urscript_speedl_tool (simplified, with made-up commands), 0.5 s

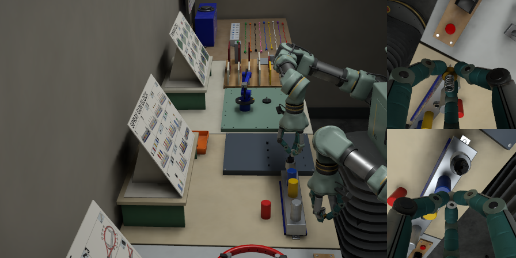R 297 884 1535, 1 100 1, 100 -1 -9, 8, tips 0 -12 146, 10 5 146, -11 6 146. L 321 895 1180, 0 100 0, -58 0 -82, 15, tips 0 13 146, 14 -8 146, -15 -8 146. Base. Camera 1037, -2 46 89, 100 5 0

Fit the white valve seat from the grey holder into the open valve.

right: speedl(in_tool([-0.231, -0.005, 0.095, 0.00, 0.00, 0.00]), a=5)
right: rq_move(255)
right: set_thumb([0.000, 0.000, 0.000])
right: set_index([0.000, 0.000, 0.000])
right: set_middle([0.000, 0.000, 0.000])
left: speedl(in_tool([0.001, 0.000, 0.000, 0.00, 0.00, 0.00]), a=5)
left: rq_move(255)
left: set_thumb([0.000, 0.000, 0.000])
left: set_index([0.000, 0.000, 0.000])
left: set_middle([0.000, 0.000, 0.000])
set_base([0.000, 0.000, 0.000])
